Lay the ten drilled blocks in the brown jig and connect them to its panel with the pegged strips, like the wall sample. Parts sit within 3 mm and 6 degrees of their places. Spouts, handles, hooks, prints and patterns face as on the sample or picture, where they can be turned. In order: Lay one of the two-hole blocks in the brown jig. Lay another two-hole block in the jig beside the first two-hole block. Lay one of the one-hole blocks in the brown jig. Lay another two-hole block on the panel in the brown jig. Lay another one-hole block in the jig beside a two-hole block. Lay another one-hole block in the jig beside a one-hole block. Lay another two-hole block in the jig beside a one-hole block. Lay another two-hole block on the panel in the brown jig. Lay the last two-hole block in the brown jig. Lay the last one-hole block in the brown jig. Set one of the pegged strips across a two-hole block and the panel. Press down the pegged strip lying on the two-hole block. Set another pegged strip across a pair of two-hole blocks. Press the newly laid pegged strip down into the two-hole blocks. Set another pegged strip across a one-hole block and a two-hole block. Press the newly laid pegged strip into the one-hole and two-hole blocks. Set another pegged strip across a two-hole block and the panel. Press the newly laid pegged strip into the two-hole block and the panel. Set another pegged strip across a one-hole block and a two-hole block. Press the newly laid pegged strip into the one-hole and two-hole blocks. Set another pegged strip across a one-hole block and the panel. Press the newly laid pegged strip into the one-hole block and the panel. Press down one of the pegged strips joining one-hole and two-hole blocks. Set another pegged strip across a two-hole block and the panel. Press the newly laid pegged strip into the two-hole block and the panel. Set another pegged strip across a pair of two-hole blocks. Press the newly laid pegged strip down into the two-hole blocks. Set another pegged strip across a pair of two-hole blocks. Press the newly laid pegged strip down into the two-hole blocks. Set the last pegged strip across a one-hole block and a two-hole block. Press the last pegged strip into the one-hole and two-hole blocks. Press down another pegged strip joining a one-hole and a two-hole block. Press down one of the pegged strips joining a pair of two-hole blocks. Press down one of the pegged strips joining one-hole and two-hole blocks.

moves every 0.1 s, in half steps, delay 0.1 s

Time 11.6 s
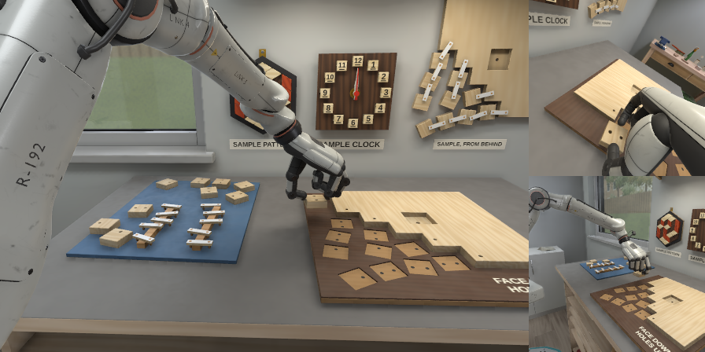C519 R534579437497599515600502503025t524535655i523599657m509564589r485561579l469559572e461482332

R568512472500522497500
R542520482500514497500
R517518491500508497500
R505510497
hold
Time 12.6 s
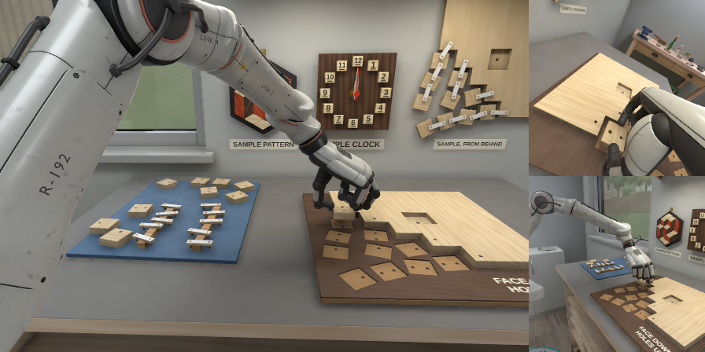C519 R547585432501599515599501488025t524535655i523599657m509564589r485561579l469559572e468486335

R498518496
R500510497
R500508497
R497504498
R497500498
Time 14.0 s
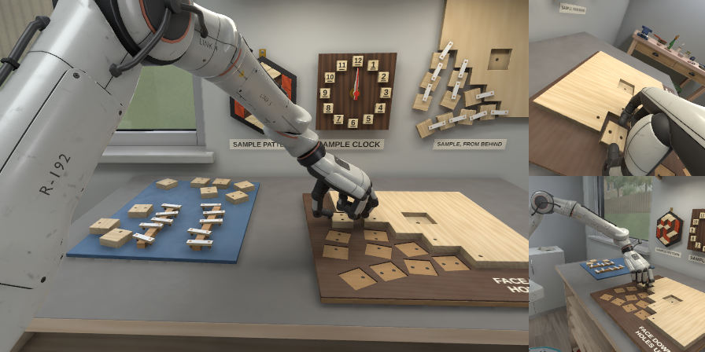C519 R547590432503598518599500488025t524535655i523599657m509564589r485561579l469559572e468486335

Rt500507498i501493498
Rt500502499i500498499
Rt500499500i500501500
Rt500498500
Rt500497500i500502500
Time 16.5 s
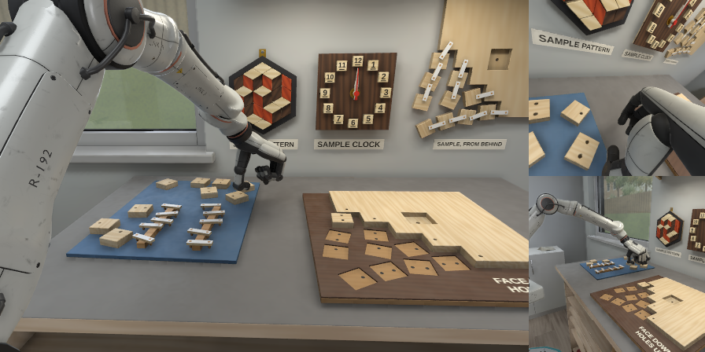C519 R491582472491599514579499562028t523532655i523601657m509562605r486558594l470556584e454487342

R418498560500466500500
R416496562502466501500
R416498562502466501500
R419498558502466501500
R418498560502466501500
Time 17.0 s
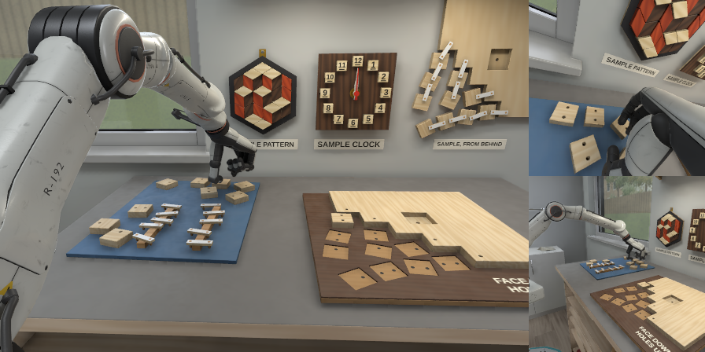C519 R465582490487599508552499585028t523532655i523601657m509561605r486558594l470556584e449498353

R418500560502468501500
R423504556502470501500
R432508551502472501500
R452512536502478501500
R472516519502488501500
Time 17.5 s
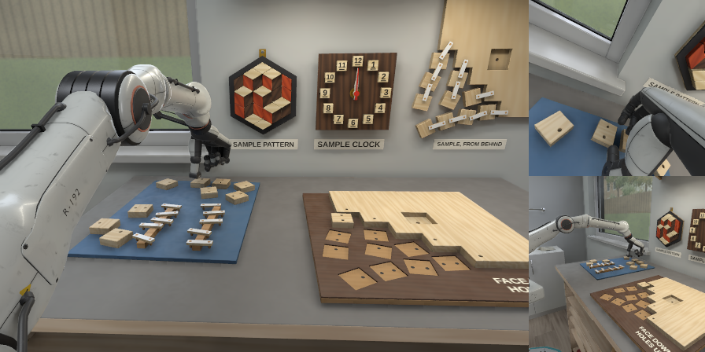C519 R447584503486599504529500596028t523532655i523601657m509562605r486558594l470556584e446513363

R489510507503494502500
hold
hold
hold
hold
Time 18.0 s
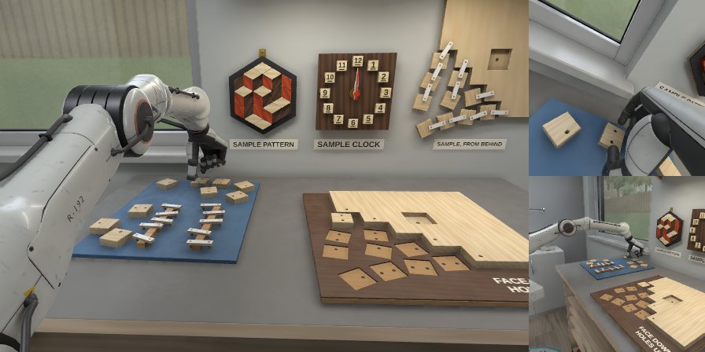C519 R445586505485599504524499597028t523532655i523601657m509561605r486558594l470556584e445518365

hold
hold
R501498498
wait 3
R502506504499502502500
R504514508
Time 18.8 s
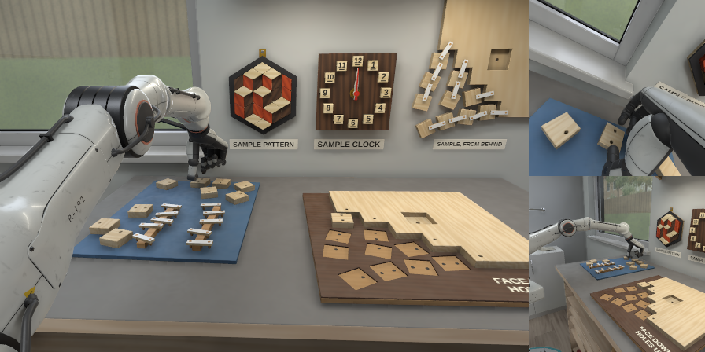C519 R445586505485599505525499597028t523532655i523601657m509562605r486558594l470556584e446518365

R503520505
R502514501
R500508497
R500506497
hold
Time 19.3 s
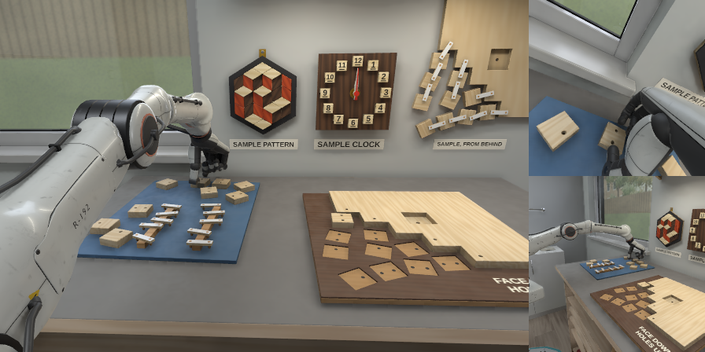C519 R445590507485599504525500597028t523532655i523601657m509562605r486558594l470556584e446523367

hold
Rt500502500i500497500
Rt501505500i501495500
hold
Ri501495500
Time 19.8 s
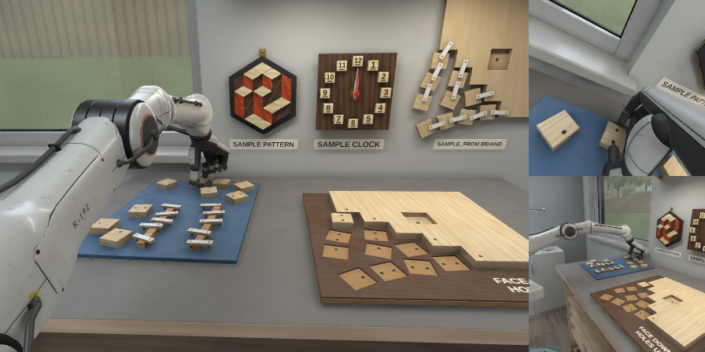C519 R445591507485599504525500597025t523533655i524599657m509561605r486558594l470556584e446523367

Rt500503499i500497499
Rt500506498i500494498m500500497r500500497l500500498
Rt501509496i501492496m500500495r500500496l501500496
Rt501510496r500500496l501501496
Ri502490496m500500495r500500496l501501496
R500498497m500500496r500500496l501501496
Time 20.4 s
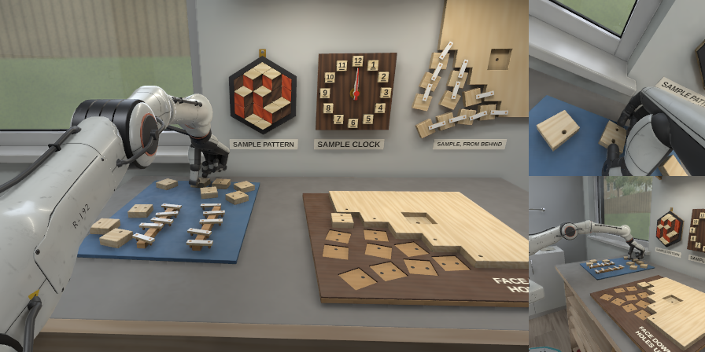C519 R445591507485599504525500597024t524534655i524598657m509562600r486558589l470556580e446523367

Rt500510497m500500496r500501496
Rm500500496r500501496l500501497
Rm500500496r500501496l500501497
R500494497m500500496r500501496l500501497
R501480496m500501496r500501496l500501497
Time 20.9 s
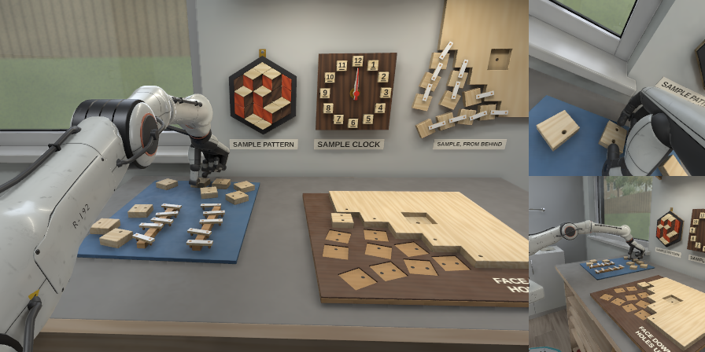C519 R445590507485599504525500597024t524534655i524598657m509562593r486558583l470558575e446523367

R506460492
R527448473m500502498r499502498l500501499
R551448448500502500500
R570464430500504500500
R576482422500504500500
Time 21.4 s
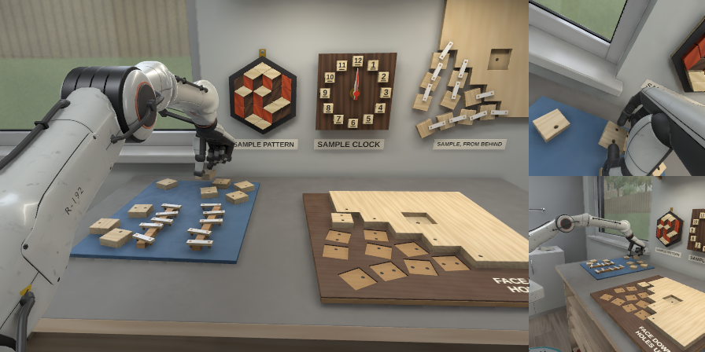C519 R455580498485599505527499596025t524534655i524598657m509564590r486560580l469559573e449506359

R580496420
R580496420497502500500
R580498420497504500500
R581498419
R581498419498502499500
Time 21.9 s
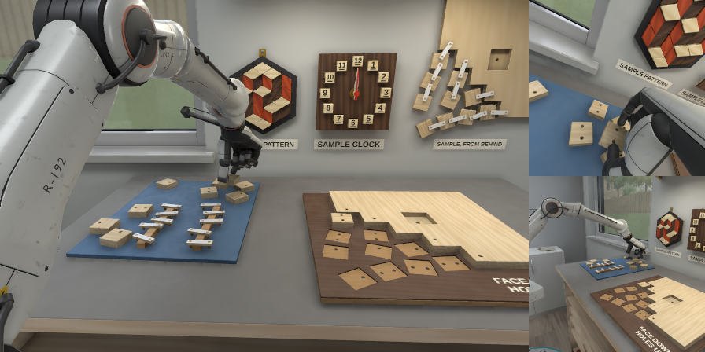C519 R477579477485599506530499595025t524534655i524598657m509564590r486560580l469559573e457489343

R583498420498504499500
R583498420
R580498420497502500500
R579498422497504500500
R580498420
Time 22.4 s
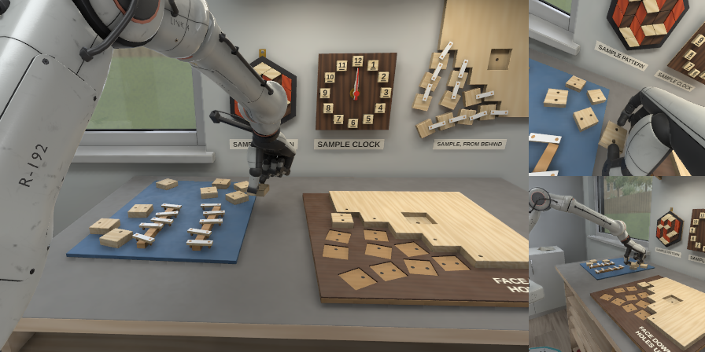C519 R497579458485599507532498595025t524534655i524598657m509564590r486560580l469559573e461482333

R581498419498502499500
R580498420498504499500
R580498420
R579498422499502502500
R582498422499504502500
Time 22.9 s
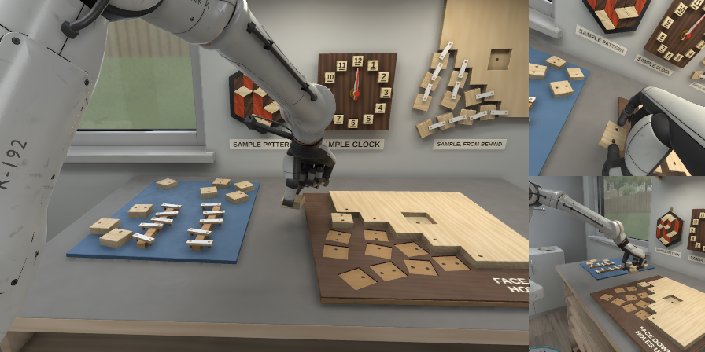C519 R522579435485599507535498593025t524534655i524598657m509564590r486560580l469559573e468477320

R580502420
R575504424498502499500
R567508433498502499500
R547516453
R524522473498502499500
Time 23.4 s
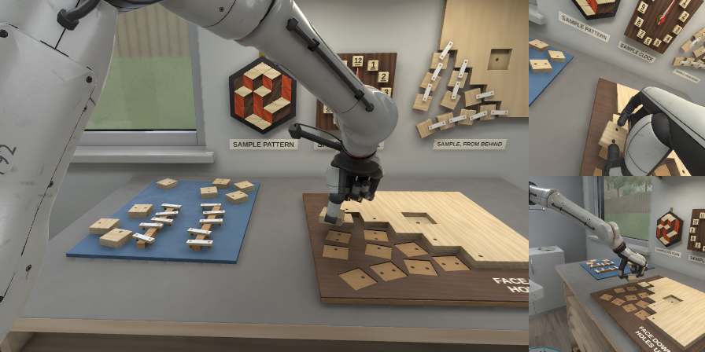C519 R541581417485599508538498593025t523534655i524598657m509564590r486560580l469559573e474477315

R509516489
R501504496
hold
hold
hold
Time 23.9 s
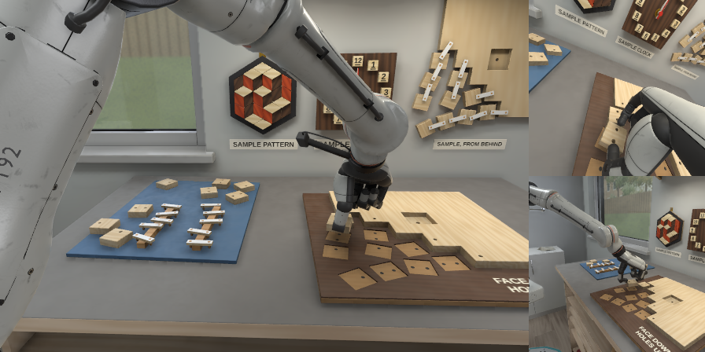C519 R542583416486599507538499592025t523534655i524598657m509564590r486560580l469559573e474478315

hold
R496498499
R494500501
hold
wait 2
R500512500500502503500
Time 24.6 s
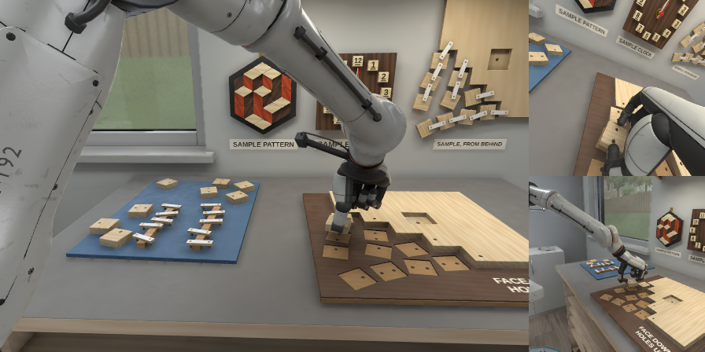C519 R542584416486599507538499592025t523534655i524598657m509564590r486560580l469559573e474478315

R500526500
R500528500502502501500
R498516499
R498508499
R498504499
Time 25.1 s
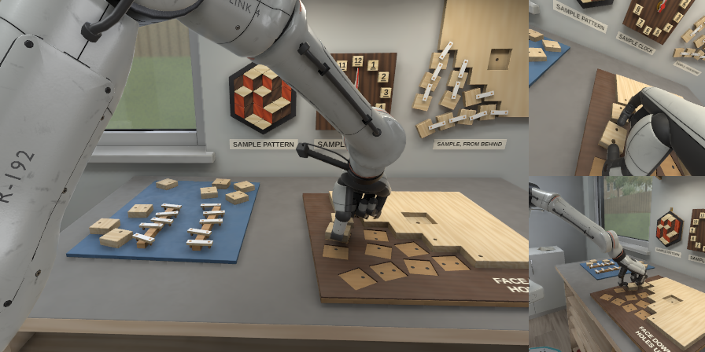C519 R542589416485599508540499592025t523534655i524598657m509564590r486560580l469559573e476479317

R498502499
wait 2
R498500499
R500500497t501508498i501492497r500501499
Rt500503499i500497499r500500499
Rt500499500i500501500r500499500
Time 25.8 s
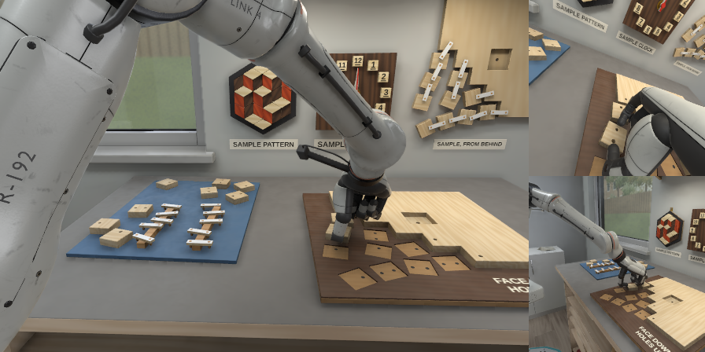C519 R542590416485599508540499592025t523534655i524598657m509564590r486561580l469559573e476479317

Rt500498500r500499500
Rt499497500i500503500
Rm500500502r500500501l500499501
Rt500499500m500499507r500500505l501497504
Rm500497510r500499505l501496505
R498494499m500498511r500498510l501498507
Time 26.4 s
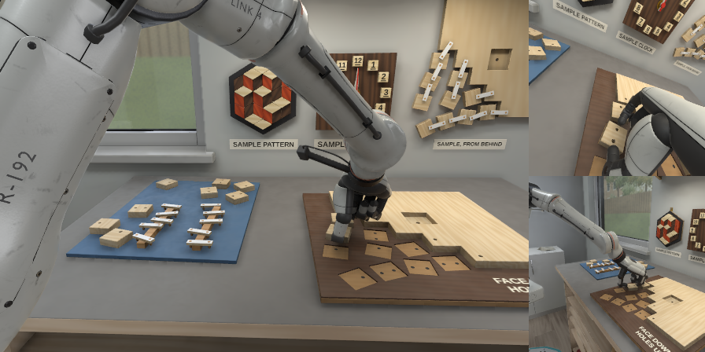C519 R542590416485599508540499592029t523532655i524601657m509563592r486559582l469558574e476479317

R493480499m500500508r500498507
R483466499m500501505r500499507l501500503
R453462499l501500502
R421470497m500500502l501500502
R398480497500498500500r500500501l500500503
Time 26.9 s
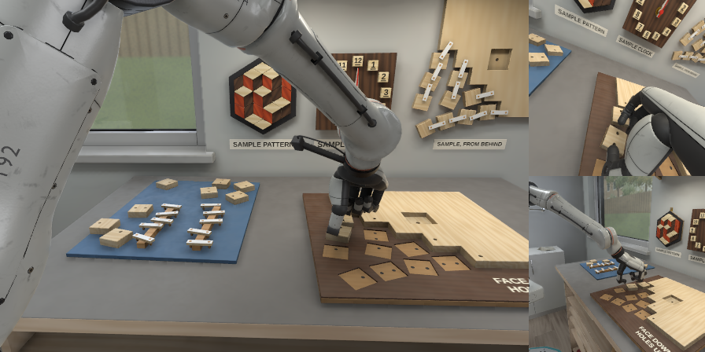C519 R538584416485598508540498592028t523532655i524601657m509562604r486557593l470556581e472477314

R393490497
R393496497499498502500
R390498498499498502500
R391498496
R393498497499496502500
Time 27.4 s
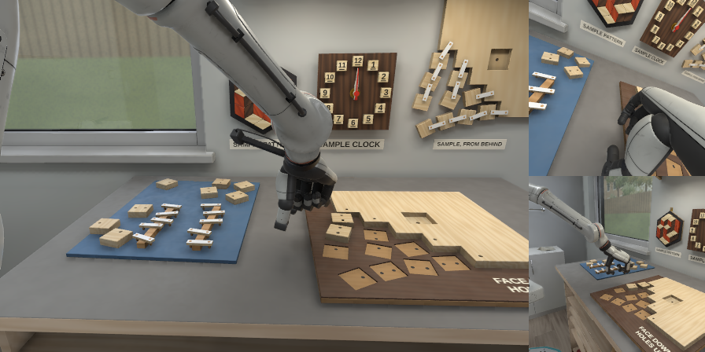C519 R507582415485599508539498592028t523532655i524601657m509562606r486557594l469555584e455468304

R393498497
R390500498
R393498497500498500500
R393498497
R390498498500498500500
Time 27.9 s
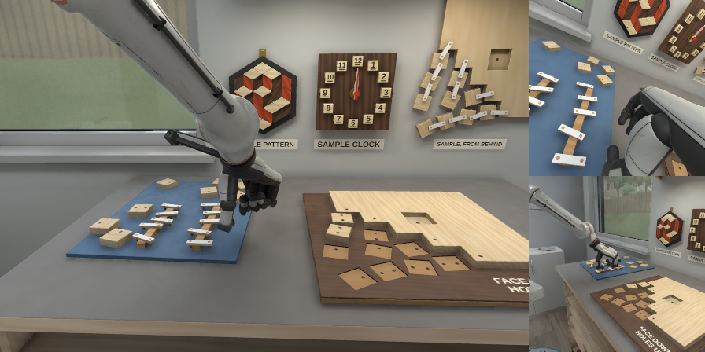C519 R481582415486599507537498593028t523532655i524601657m509562606r486557594l469556584e446466297

R393498497499498502500
R390498498499498502500
R393498497499498502500
R392498499
R389498499500498503500
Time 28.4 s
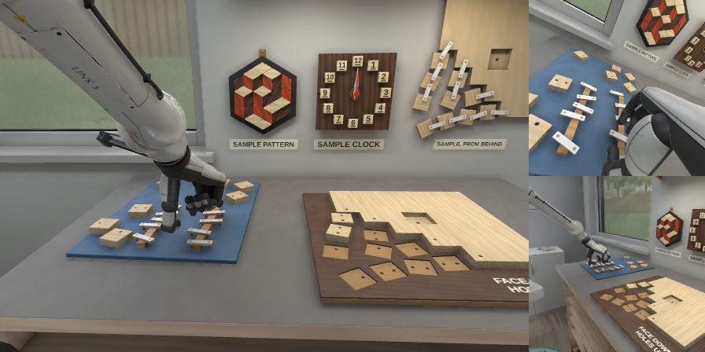C519 R449582414487599507536498593028t523532655i524601657m509562606r486557594l469556584e441465289

R393500497
R391502496499498502500
R400506498
R410508498
R438516498
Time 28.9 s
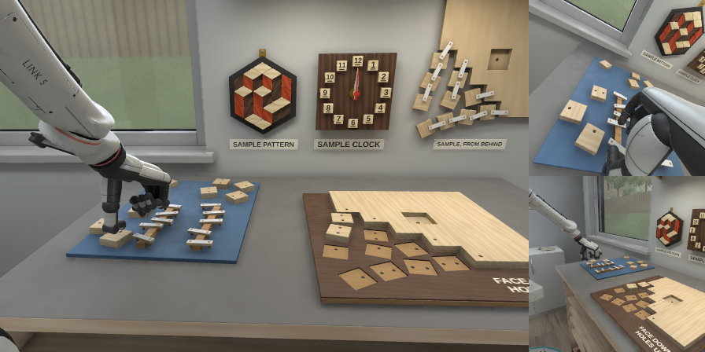C519 R421582413487599506535498594028t523532655i524601657m509562606r486557594l469556584e439465291

R463518499500498503500
R484514498
hold
hold
hold
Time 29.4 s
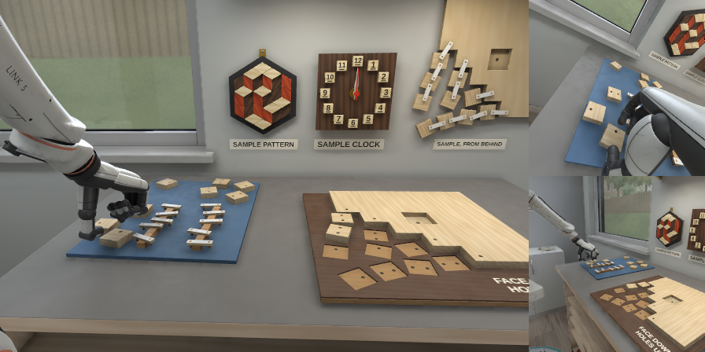C519 R413585413486599506534499594028t523532655i524601657m509562606r486557594l469556584e438466294

hold
hold
R503500500
R504500501
hold
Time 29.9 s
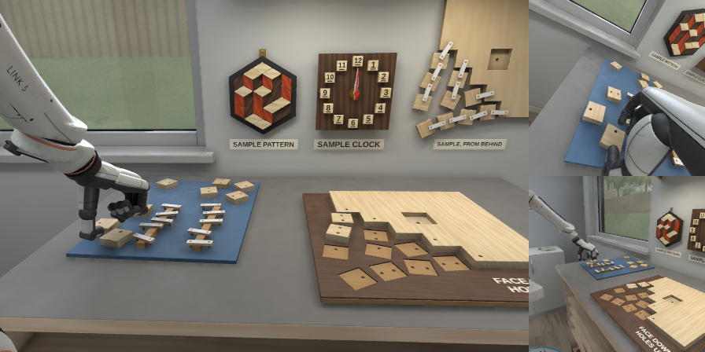C519 R414586413486599506534499594028t523532655i524601657m509562606r486557594l469556584e438466294

hold
hold
R506510505499500502500
R511520509
R509522507499500502500
R503516502
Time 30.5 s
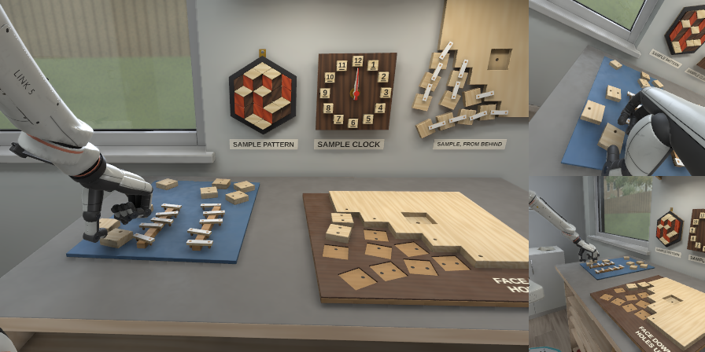C519 R415588414485599505534500594028t523532655i524601657m509562606r486557594l469556584e438466296

R500510500
R500506497
R501502498
R501500498
hold
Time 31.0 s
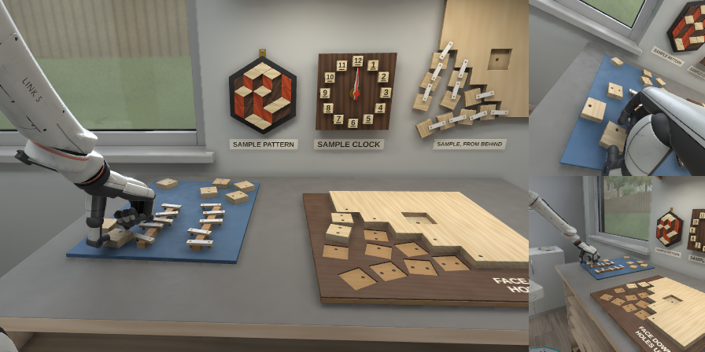C519 R415591415485599505534500594028t523532655i524601657m509562606r486557594l469556584e437466298

Rt500502500i500497500
Rt500504500i500495500
Rt500505500
Rt501506500i501494500
Rt500503499i500497499m500500499
Rt501506497i501494497m500500496r500500497l501500498
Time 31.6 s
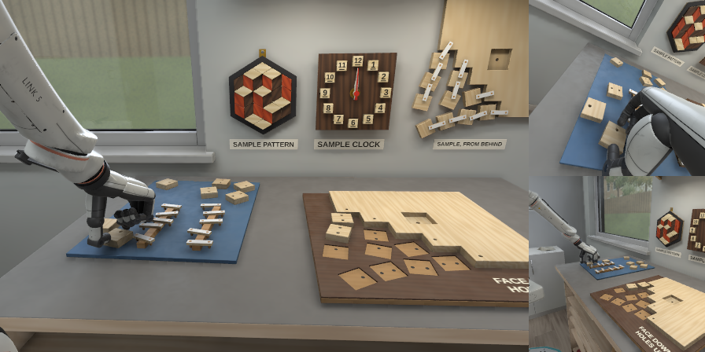C519 R415591415485599505534500594024t524534656i524598658m509562606r486557594l469556584e437466298

Rt500509497i501491496m500499495r500500496l501501496
Rt501510497m500500495r500500496
Rm500500495r500500496l501501496
Rm500500496r500500496l501501497
Rm500500496r500500496l501501497
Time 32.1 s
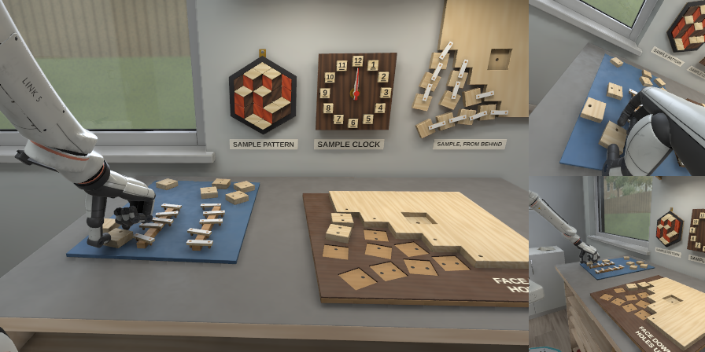C519 R415591415485599505534500594024t524534655i524598657m509562598r486557588l470557579e437466298

Rm500500496r500501496l500501497
Rm500500496r500501496l500501497
R501496498m500500496r499501496l500501497
R501482498m500501496r499501496l500501497
R507466498
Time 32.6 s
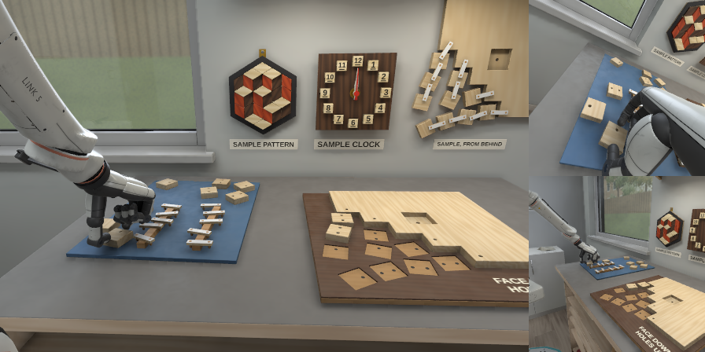C519 R415590415485599505534500594024t524534655i524598657m509562591r486558582l469559574e438466297

R531452496m500502498r500502498
R562446492500498500500
R587460489
R599480486500498500500r499502499
R604494487
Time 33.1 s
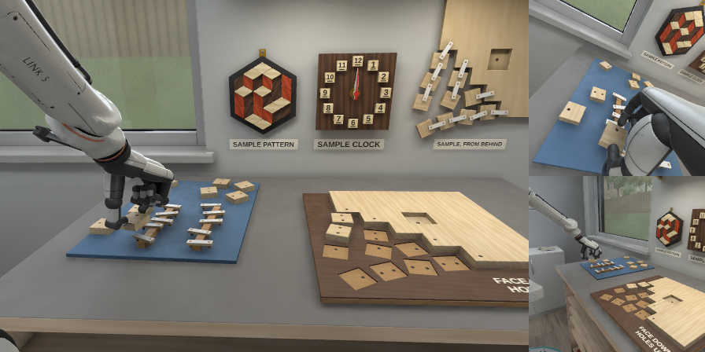C519 R432579413485599505533500594025t524534655i524598657m509564589r486560580l469559573e440465287

R605498486498498499500
R602500486498496499500
R601498485
R606500484
R605500486500498497500
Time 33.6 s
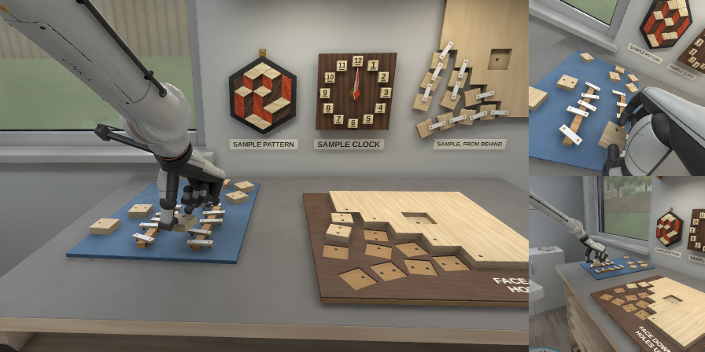C519 R459579409484599505531500595025t524534655i524598657m509564589r485561580l469559573e441465287

R608502485
R609502484500498497500
R608500485500496497500
R606500484
R606500484498498499500
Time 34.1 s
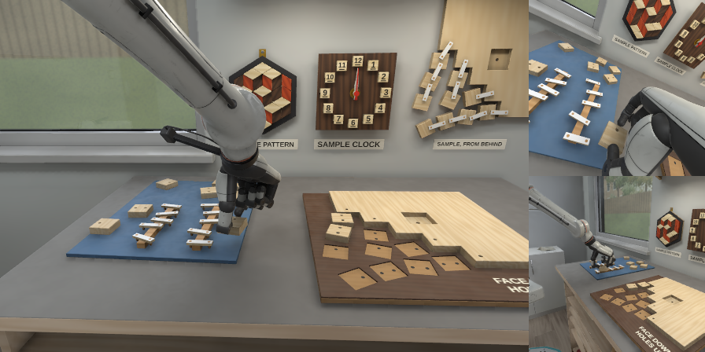C519 R488579406484599505528500596025t524534655i524598657m509564589r485561580l469559573e447466294

R604500484
R605500486501498498500
R602500486
R602502486500498497500
R605502486498498499500
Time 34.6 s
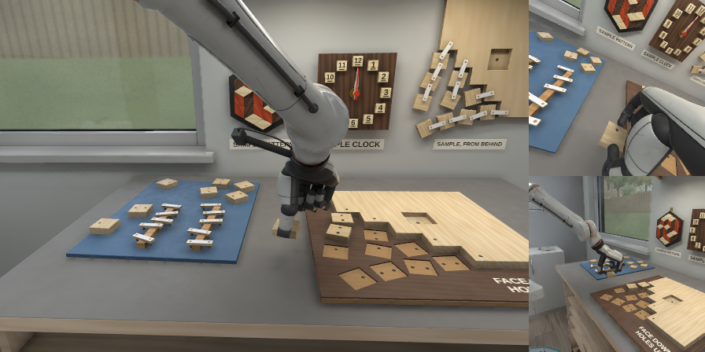C519 R517579402484599505526499597025t524534655i524598657m509564589r485561580l469559573e459469302

R597506487
R588512488500498497500
R560520491
R532526495
R510520497
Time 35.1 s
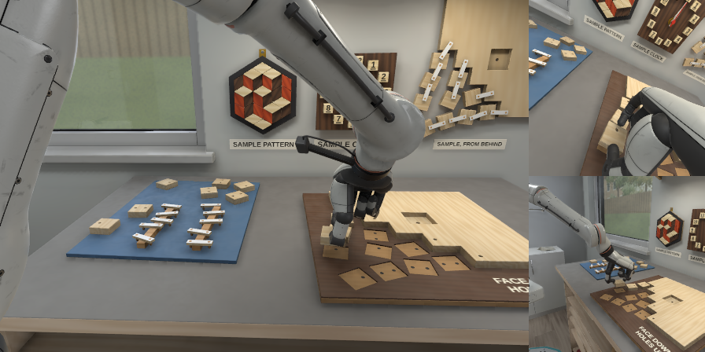C519 R537584400484599504524500597025t524534655i524598657m509564589r485561580l469559573e471474308

R501506498
hold
hold
hold
hold
R496498499
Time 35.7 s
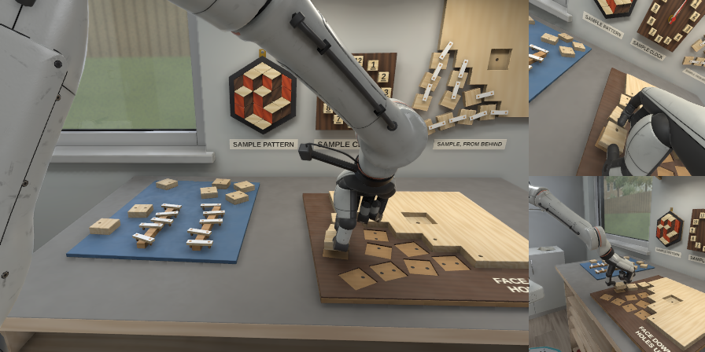C519 R537585400485599504525500597025t524534655i524598657m509564589r485561580l469559573e472474308

R493498499
hold
hold
hold
R500508500502500504500
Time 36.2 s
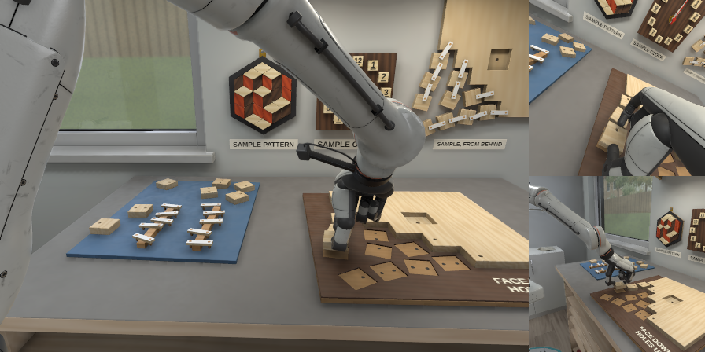C519 R537585400485599504525500597025t524534655i524598657m509564589r485561580l469559573e471474308

R503518500505500507500
R501520498
R498514499
R497510500
R498506499
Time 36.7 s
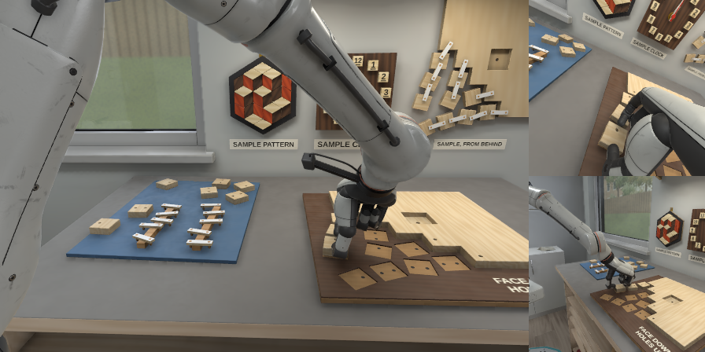C519 R537589400482598506525498597025t524534655i524598657m509564589r485561580l469559573e474476309

R497502498t500510497
hold
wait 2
Rt500505498i501495498
Rt501500500i500499500
Rt500499500i500501500
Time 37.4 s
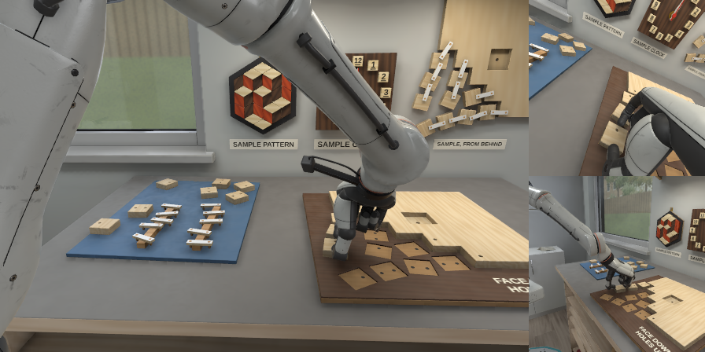C519 R537590400482598506525498597025t523534655i524598657m509564589r485561580l469559573e474476309

Rt500498500i500502500
Rt499497500i499503500
Rt500498500i500503500m500499506r500498505l500499502
Rm500499508l501497508
Rt500501499i500500499m500500508r500497510l500499506
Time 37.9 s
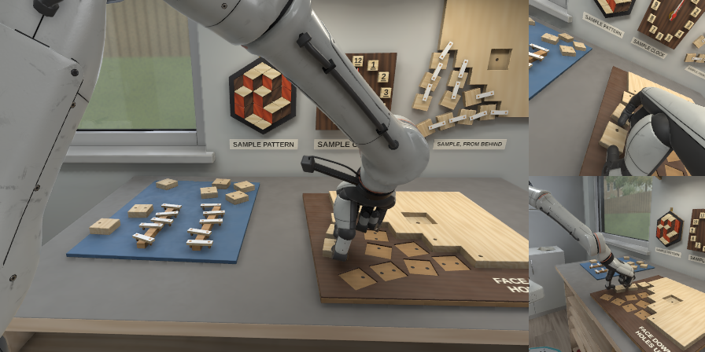C519 R537589400482598506525498597029t523531655i523601657m509563593r485560582l469558574e474475309

R496490502t500500499i500500499m500500508l500499503
R495476506m500499507r500501505l501500502
R482466524m500499506r500500503l501500502
R461468550500498500500r500500503l501500502
R446478572l500500502
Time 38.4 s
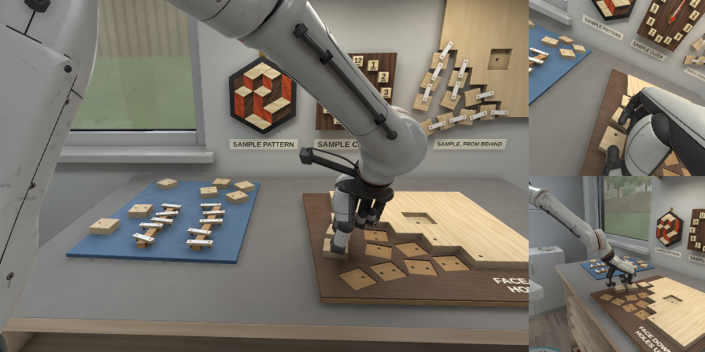C519 R535585402482598506525498597029t523531654i523601656m509562604r486558591l469557580e472475309

R439488582498498499500m500500501r500499502l500500502
R436494585500498497500l500500502
R436498585501498498500
R437498583503498500500l501499501
R439498584503498500500l501499501
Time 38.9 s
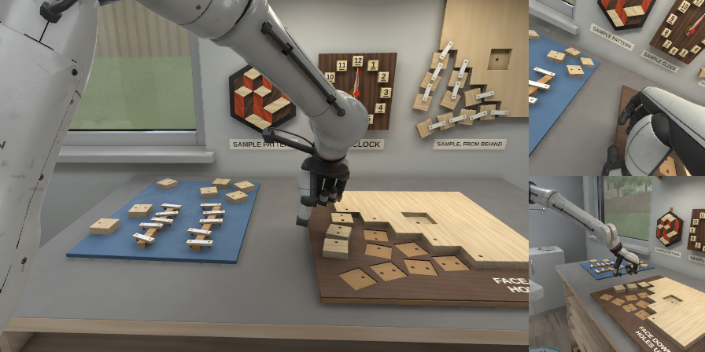C519 R520583424483598504523500597029t523531654i523601656m509562605r486557594l469557583e468476317

R438498586
R436498585501498498500
R435498586
R439498584503498500500
R438496586503498500500
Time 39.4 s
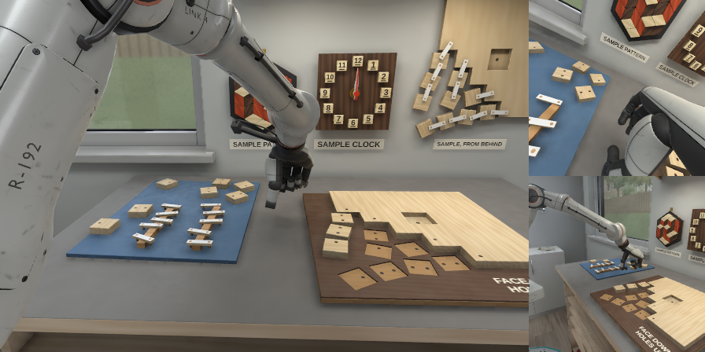C519 R503583447483598503521500598029t523531654i523601656m509562605r486557594l470556584e466481328

R437496583
R437498583504498498500
R437498583
R438498586503498500500
R438496586501498498500
